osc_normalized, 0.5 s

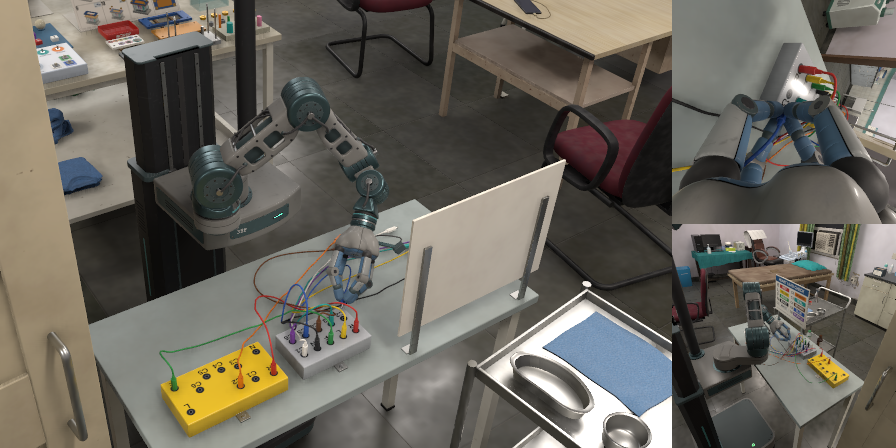R 511 38 68, 42 -63 -65, -34 -77 54, 8, tips 0 -15 157, 12 0 156, 0 12 157, -14 0 157. Base. Camera 1520 -892 1289, -60 53 -60, 63 77 5

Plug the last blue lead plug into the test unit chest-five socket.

[-0.004, 0.009, 0.068, 0.000, 0.000, 0.000, 1.00, 0.000, 0.000, 0.000, 0.000, 0.000, 0.000, 0.000, 0.000, 0.000, 0.000, 0.000, 0.000, 0.000, 0.000, 0.000]
